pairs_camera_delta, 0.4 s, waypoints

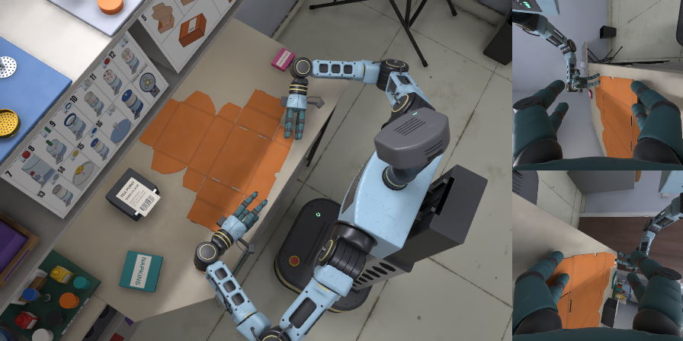R 122 -117 1565, -12 99 6, 1 6 -100, 91, tips 19 -55 131, 19 53 131, -19 53 131, -19 -52 131. L -4 113 1434, 61 -58 54, -23 52 82, 90, tips 18 53 131, 19 -53 131, -19 -53 131, -19 60 129. Base. Camera 1491, 5 -33 -94

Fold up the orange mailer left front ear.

R: position x=-1 y=+3 z=+4 rotation rx=-0.6 ry=+0.3 rz=-0.3 grip=+3 thumb thumb_x=+0 thumb_y=-3 thumb_z=+0 index index_x=+0 index_y=+0 index_z=+0 middle middle_x=+0 middle_y=+0 middle_z=+0 ring ring_x=+0 ring_y=-24 ring_z=-7 | L: position x=-11 y=+29 z=+24 rotation rx=+0.6 ry=+0.7 rz=+0.2 grip=+1 thumb thumb_x=+0 thumb_y=+0 thumb_z=+0 index index_x=+0 index_y=+0 index_z=+0 middle middle_x=+0 middle_y=+0 middle_z=+0 ring ring_x=+0 ring_y=-8 ring_z=+2 | base forward=+0 left=+0 turn_left=+0.0
